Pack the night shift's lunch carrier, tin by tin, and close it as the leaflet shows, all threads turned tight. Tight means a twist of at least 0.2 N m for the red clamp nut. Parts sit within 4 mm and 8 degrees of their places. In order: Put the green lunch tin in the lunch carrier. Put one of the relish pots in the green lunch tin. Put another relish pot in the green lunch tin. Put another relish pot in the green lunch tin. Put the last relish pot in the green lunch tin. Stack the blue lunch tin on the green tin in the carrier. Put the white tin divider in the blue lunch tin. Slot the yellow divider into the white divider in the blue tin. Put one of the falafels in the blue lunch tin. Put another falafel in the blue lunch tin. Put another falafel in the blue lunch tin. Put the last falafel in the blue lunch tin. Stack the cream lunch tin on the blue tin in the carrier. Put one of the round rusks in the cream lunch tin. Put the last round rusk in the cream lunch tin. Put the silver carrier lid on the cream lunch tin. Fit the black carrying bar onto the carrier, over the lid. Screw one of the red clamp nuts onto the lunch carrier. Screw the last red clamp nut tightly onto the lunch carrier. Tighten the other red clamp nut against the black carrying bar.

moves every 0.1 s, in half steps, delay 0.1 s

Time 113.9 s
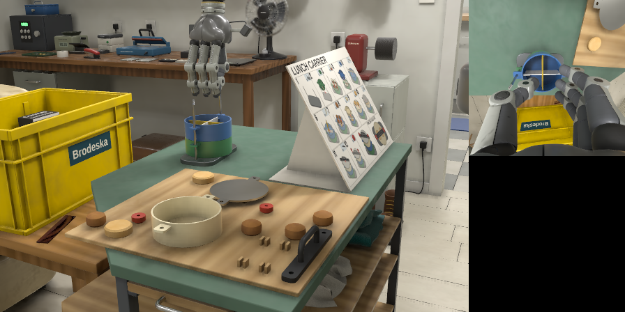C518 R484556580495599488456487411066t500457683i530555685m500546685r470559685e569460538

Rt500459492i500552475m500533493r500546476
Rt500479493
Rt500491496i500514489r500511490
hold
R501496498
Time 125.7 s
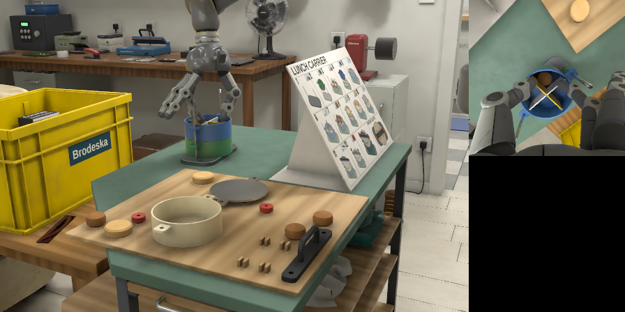C518 R484573574503598483406497467042t500466676i530621660m500531678r470624657e560471535

R500492500
R500476500i500503497
R500456500r500501499
R499434497502500501500t500491500m500509500
R494418498t500483500i500503497m500517500
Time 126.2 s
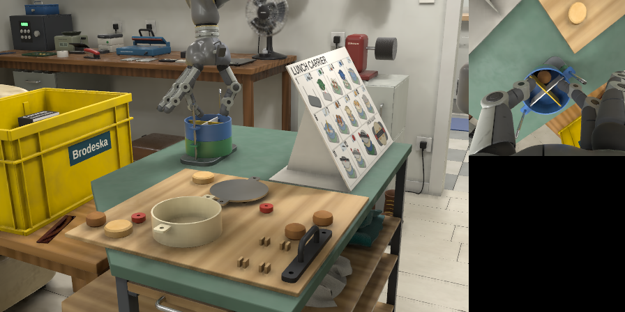C518 R484566574503598483406497467042t500466676i530619662m500532678r470623658e561466534

R480418490504500501500t500476500m500524500r500502498
R458432482510500502500t500472500i500503497m500527500
R440454473515498501500t500472500i500506494m500528500
R429480467518498503500t500470500m500528500
R434510471516500504500t500469499m500525500
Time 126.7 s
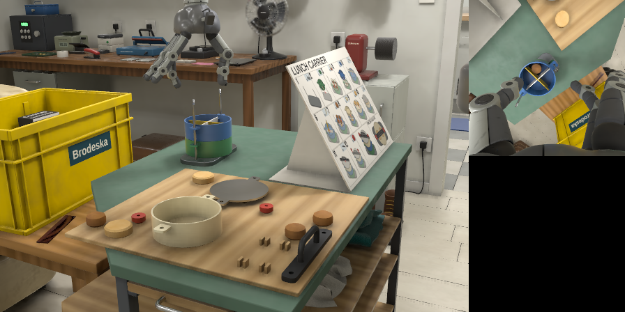C518 R473548570501600492406498466110t500433677i530618663m500567679r470623659e556463525

R452538480512500502500t500481500
R472562490508500501500t500491500m500510499
R488578498t500495499
R497580501t500497499
R501572503m500501500
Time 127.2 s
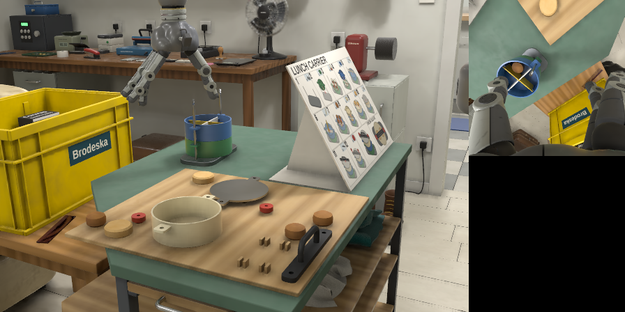C518 R464563566501600500406501466152t500409677i530619662m500590678r470623659e549473523

R502552501
R500530500
R500510500
R500504500
hold
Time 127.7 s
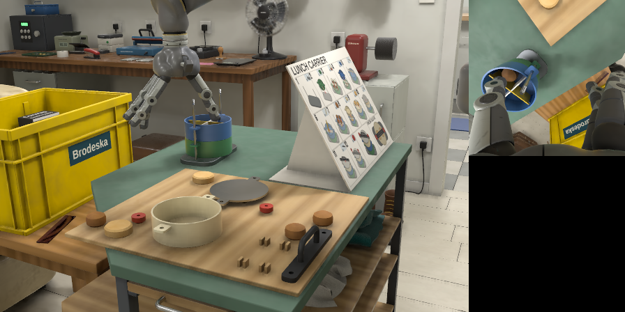C518 R464573566500600500406500466152t500408676i530619662m500591678r470623659e549476524

hold
hold
hold
R500512500
R500524500499498502500
R500524500e503510510
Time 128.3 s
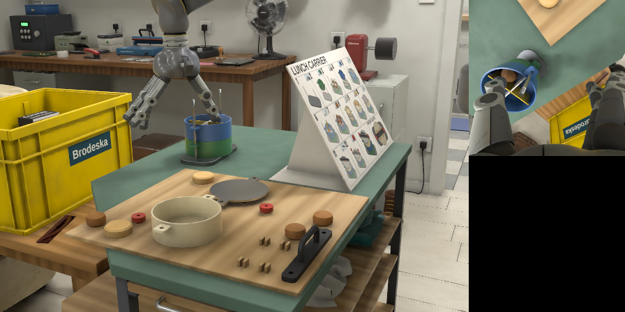C518 R464575566500600500406500466152t500408676i530619662m500590678r470623659e549477524

R500516500e504508508
hold
R498502499
R496502499
R496502499
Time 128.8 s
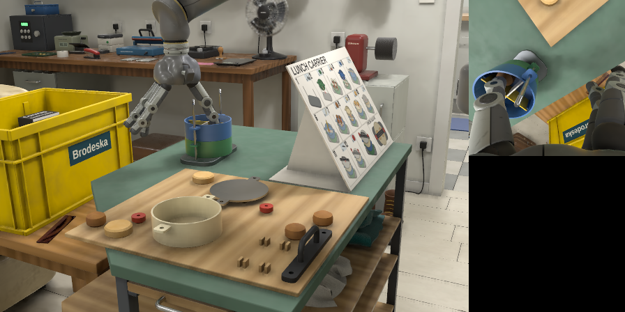C518 R464578566500600500406500465152t500407676i530619662m500590678r470623659e549479525

R496502499
R496498499
R498484499
R499468502
R499464502
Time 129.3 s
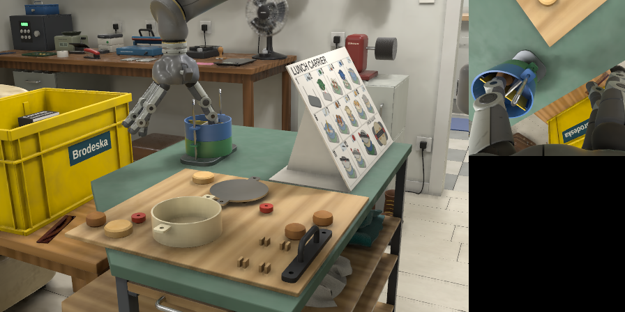C518 R463576566500600500406499465152t500407676i530619662m500590678r470623659e549477524

R500470500
R501484498
R500494500
hold
hold
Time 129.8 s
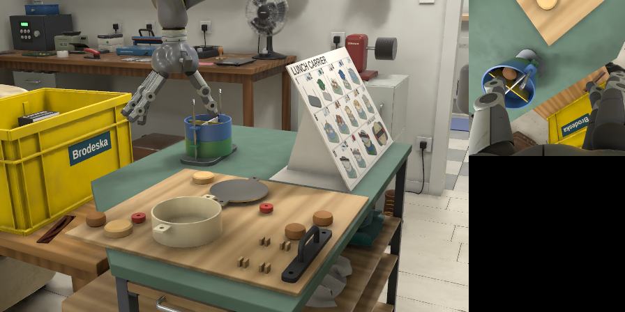C518 R463570566499600500406499465152t500407676i530619662m500590678r470623659e549475524

hold
R500494500t500505500m500495500r500502498
R500484500t500513500m500487500
R500464500m500488500
R501442498t500511500m500489500
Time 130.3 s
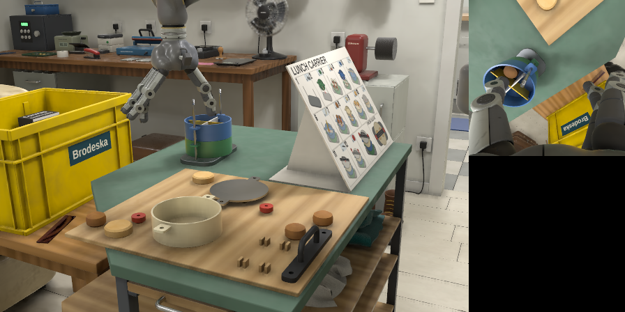C518 R463566566499600500406499465138t500417676i530619662m500579678r470622659e550473524

R499428497t500508500m500489500
R493426491t500507500m500488500
R481444472503496499500t500506500m500488500
R469464450504492500500t500506500m500488500
R455482426504490501500t500507499m500488500
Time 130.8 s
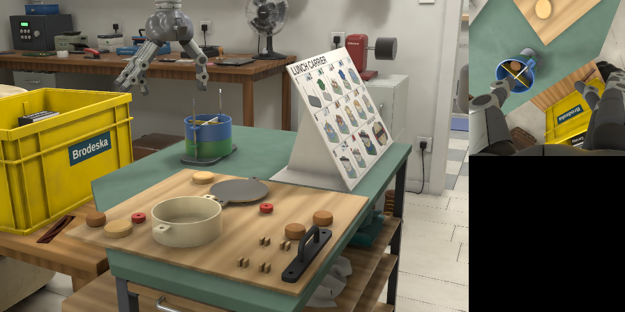C518 R459550560499600501407499463112t500427677i530619662m500563678r470622660e549467518

R444494409503490503500t500508499m500488500
R443500396505488504500t500509499m500488500
R447502391506486502500t500509500m500488500
R452500388505486504500t500509500m500488500
R454502389505486504500t500510500m500488500
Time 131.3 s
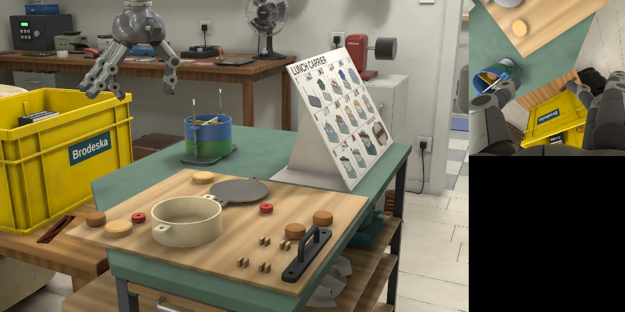C518 R444549532496600505412499452083t500439676i530619662m500545678r470622660e542468504

R461502387505486504500t500510500m500488500
R466506385504486506500t500510500m500495500
R471522383504486506500t500511500m500495500
R475540384503486503500t500512500
R480562388503488503500t500512500
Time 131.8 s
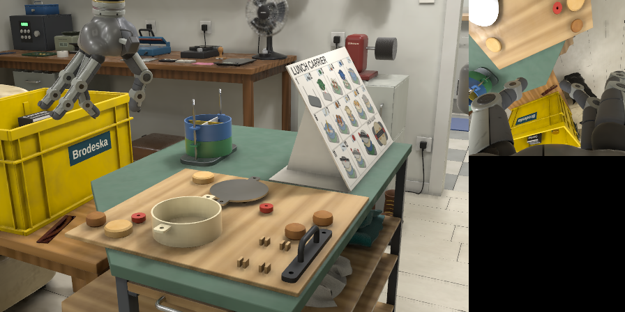C518 R435554500491599509420498440058t500453676i530619662m500534678r470622660e538468488

R484574394502488505500t500511500
R490582400502488505500t500502500i500504496m500495499r500501499e488526464
R496584409502490505500t500503500i500506495m500500499r500503497
R498580431503492503500m500498499r500502498
R499564457501494503500t500504499i500503498m500497499r500500499
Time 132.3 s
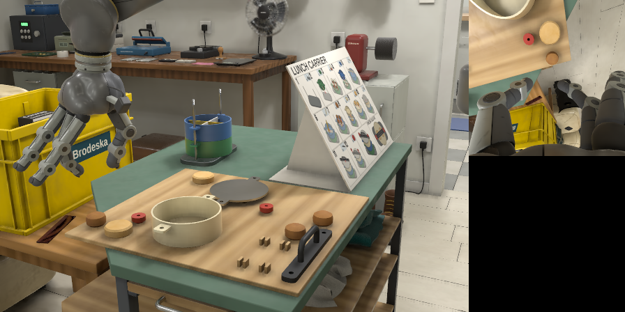C518 R432576474487599511426498433048t500461676i530622660m500532677r470621660e534476476

R499540480t500501500i500503497m500500501r500503497
R500520496t500503499i500499500m500497500r500502498
R500506500499500502500t500502500i500502498m500503501r500505496
Rr500505496
hold
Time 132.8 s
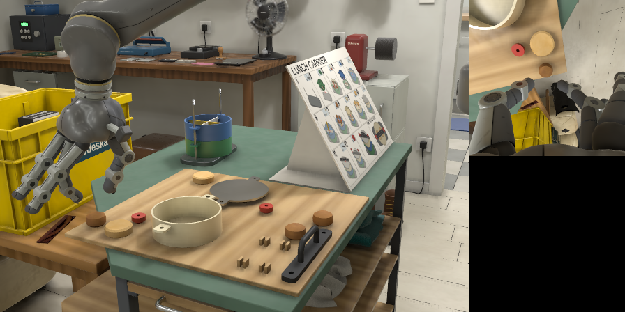C518 R432582471486598511427497432044t500464675i530624657m500532678r470621660e533479475

Rr500504496
Rm500501500r500502498
hold
hold
R501512503
R501526503
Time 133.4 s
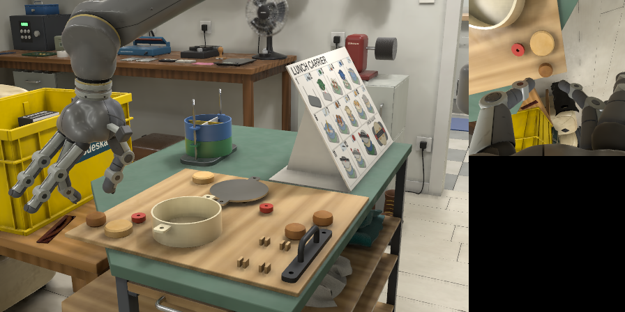C518 R432583471486598511427497432045t500465676i530624657m500533678r470624657e533479475

R502540501
R500546500
R500538500
R500526500
R500512500
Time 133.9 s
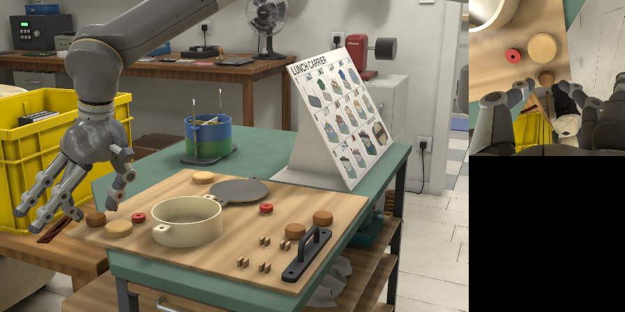C518 R432593472486598511427497432045t500465676i530624657m500533678r470624657e532486475

hold
R500498500
Rt500503500m500496500
Rt500511500m500489500
Rt500502500i500498502m500495499r500498502
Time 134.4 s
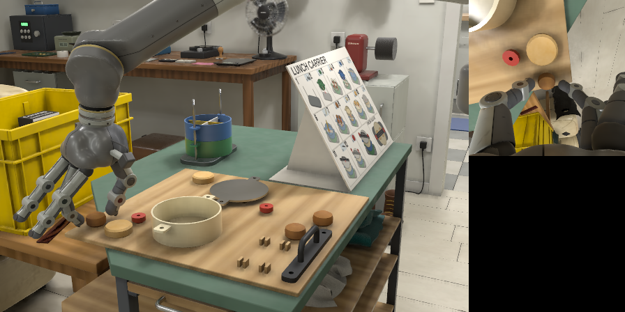C518 R432594471486598511427497432043t500466675i530624657m500532678r470624657e532486475

Rt500502500i500501500m500498500r500500499
Rt500504500m500496500
Rt500504500r500501499
Rt500504500
Rt500501500m500498499
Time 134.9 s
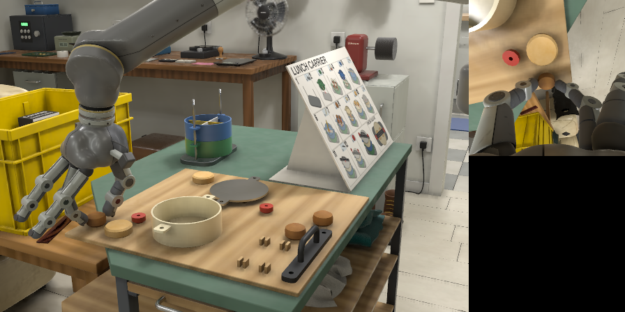C518 R432594471486598511427497432031t500471676i530624658m500525679r470625657e532486475

Rt500502499i500497502m500496498r500495505
Rt500503499i500495504m500494498r500493506
Ri500495504r500493506
Ri500499501m500495499
Ri500501499r500495504
R500498500
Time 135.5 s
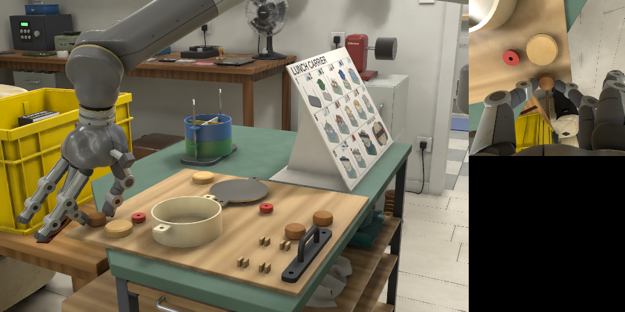C518 R432594471486598511427497432029t500472676i530615665m500524678r470618663e532486475

R500492500
R499482502i500498501
R500468506i500496503
R499462515501502498500
R494468540501504498500i500496503
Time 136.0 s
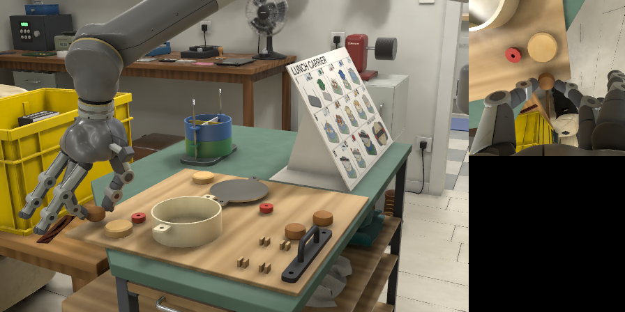C518 R432589472486598511427497432029t500472676i530614666m500524678r470614666e533483476

R489478569500506500500
R490482596500508500500t500504499i500499500
R492478614500508500500
R495478622500510500500i500499500
R501476624500512500500
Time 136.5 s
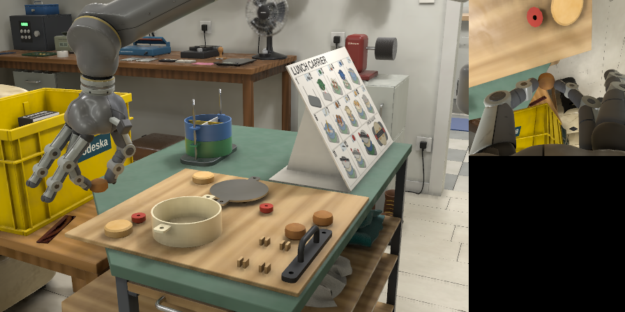C518 R430582496487598512422498437029t500472676i530611667m500524678r470614666e533485487

R510476623500510500500
R517476621500510500500
R524476618500512500500
R530476614502512501500
R539476608502510501500
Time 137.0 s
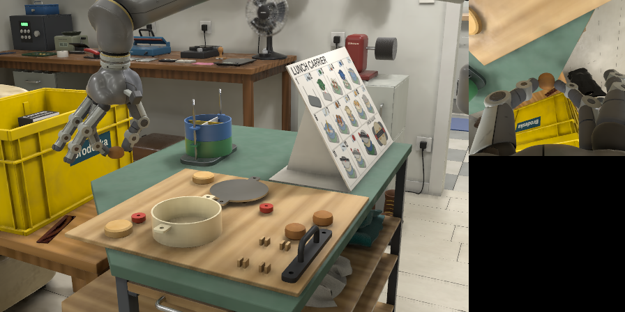C518 R434576530489598513416497446029t500472676i530610668m500524678r470614666e537484502

R546476607500510500500
R553476605500510500500
R558476603500510500500
R566476597500510500500e541456556
R575478596501512498500
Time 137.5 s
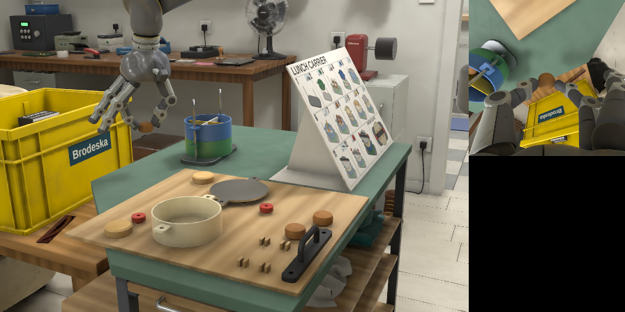C518 R448569559489598514411497454029t500472676i530610668m500524678r470614666e546473517

R582482595501512498500
R586486590500510500500
R585490581500510500500
R581494569500508500500
R561498548500506500500
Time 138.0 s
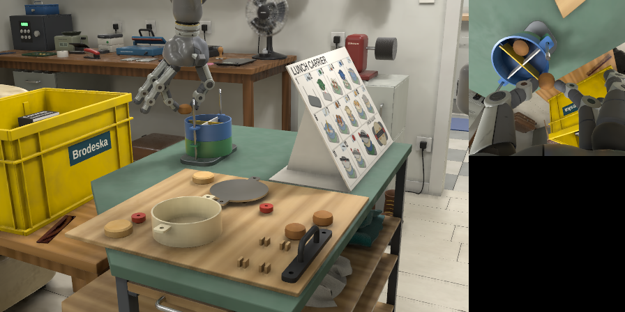C518 R471566583491598515407497463029t500472676i530610668m500524678r470614666e560461529

R538500529501504498500
R519502513501502498500
R507504505
hold
R500502500
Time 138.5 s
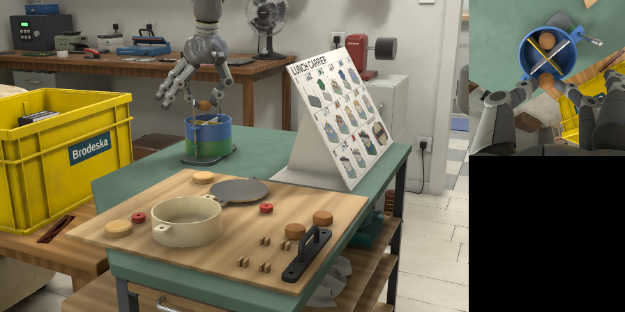C518 R479566589491598516406497466029t500472676i530610668m500524678r470614666e562459531

hold
hold
hold
R500508500
R500518500498500499500
R500526500
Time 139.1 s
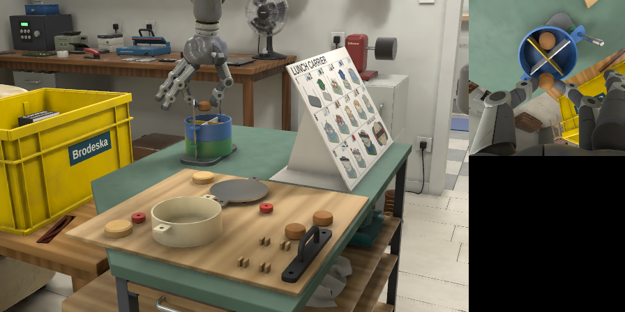C518 R479567589492598516406497466029t500472676i530610668m500524678r470614666e562460531

R500528500
R500522500
R500514500
R500506500
hold
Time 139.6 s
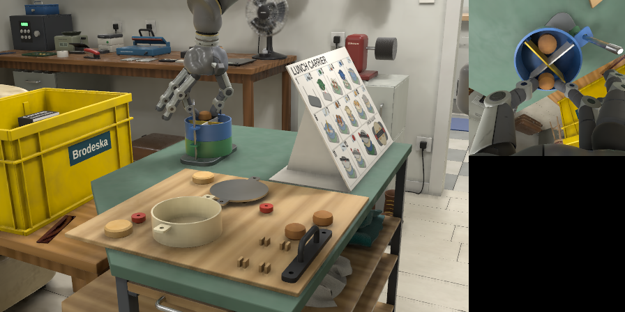C518 R479573589492599515406498466029t500472676i530610668m500524678r470614666e561463532

hold
Rt500502499m500497499
Rt500501500m500499500
Rt500499500m500501500
Rt500498500m500502500
Rt500496500m500503500
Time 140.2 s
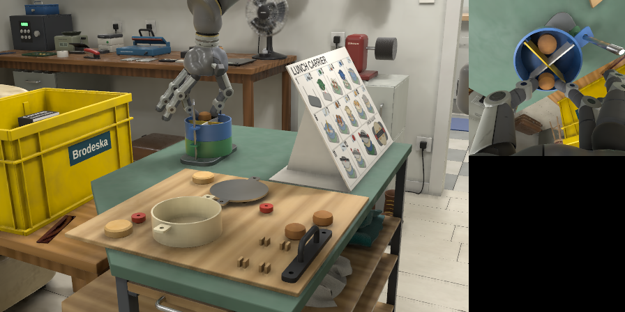C518 R479573589492599515406497466032t500471676i530610668m500526678r470614666e561463532

Rt500495500m500504500
Ri500507495m500505500r500505496
Ri500510493m500504500r500508494
Ri500510492r500508493
Ri500508494r500506495
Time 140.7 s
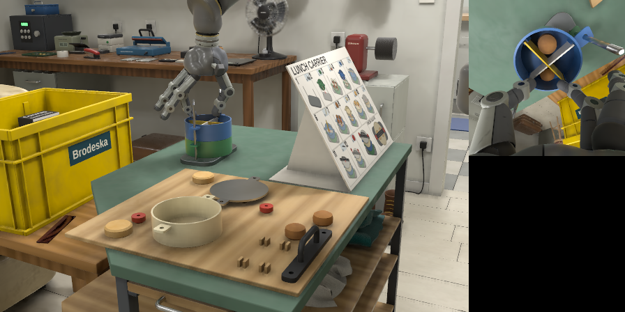C518 R479573589492599515406497466042t500466676i530618662m500531678r470621661e561463532

Ri500506496r500504496
Ri500504497
hold
Rr500505496
Ri500503497r500503497
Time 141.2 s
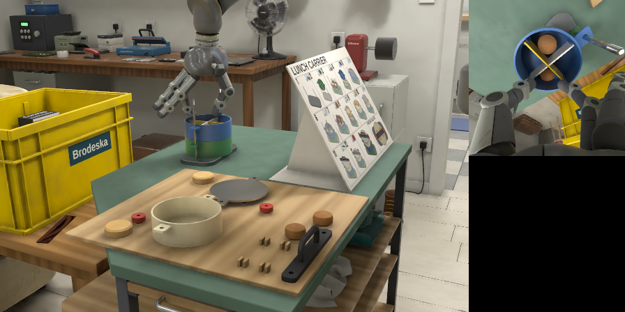C518 R479573589492599515406497466042t500466676i530622660m500532678r470621660e561463532

Rr500504496
R500494500r500501499
R500484500
R502460494500502500500
R504436484500506500500t500498500i500504496m500502500
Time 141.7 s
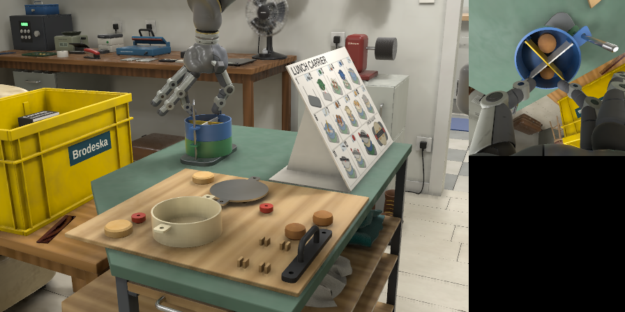C518 R479569588492599515406497466042t500466676i530622660m500532678r470625657e562460531

R507418458500512500500
R511416430500520500500
R515432401500528500500i500503497
R522454382500536500500
R527478376499538497500
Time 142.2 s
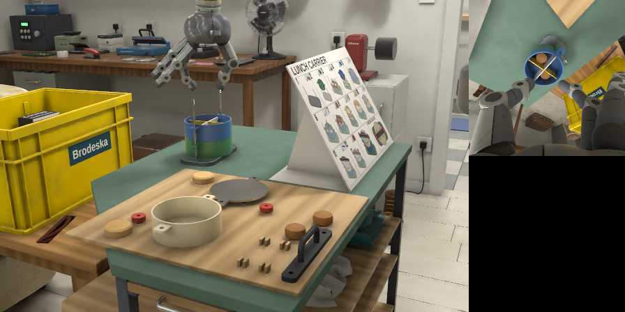C518 R483550568494598517401496488046t500464676i530621660m500533678r470625657e567440516

R532492373499538497500
R537500377498538499500
R542500377498538499500i500503497
R545500380499538497500e519464443
R546500383499540497500
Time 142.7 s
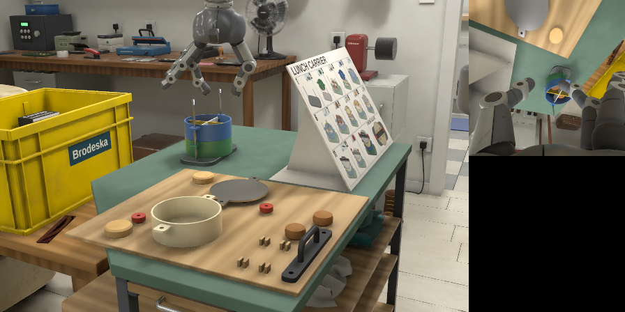C518 R493549533501598518403496524046t500464676i530620661m500533678r470625657e572426497

R551500387499538497500i500503497
R555500386499538497500
R559502387498538499500
R562504391498538499500i500503497
R566518392499538497500
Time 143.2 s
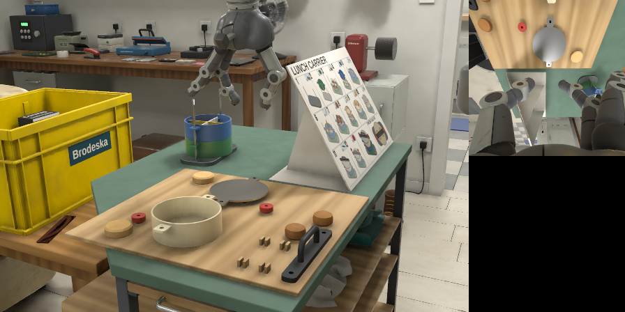C518 R509550502507598516418496558046t500464676i530619662m500533678r470625657e580418482

R569536395499538497500i500503497
R569558402498536499500i500507494
R568572408498534499500i500507494
R567584416498534499500
R562588425500530500500
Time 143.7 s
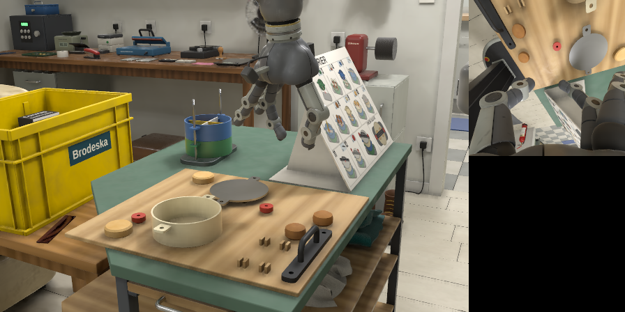C518 R528566476512598513443497582046t500464676i530624658m500533678r470625657e578418472

R551582442500522500500
R535570462498514499500
R517546483497508501500
R506522496
R502508501
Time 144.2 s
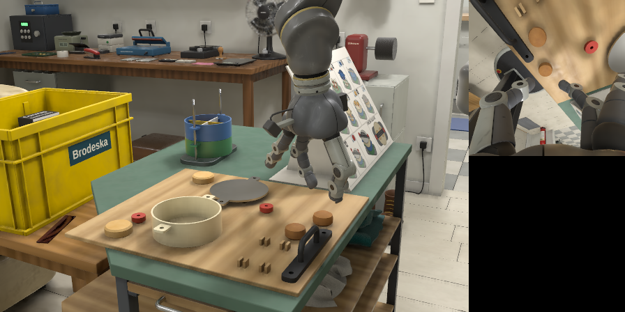C518 R536582466514598511454497589046t500464676i530625657m500533678r470625657e569425466

R500502500
hold
hold
hold
R500512500
R501526498501500498500
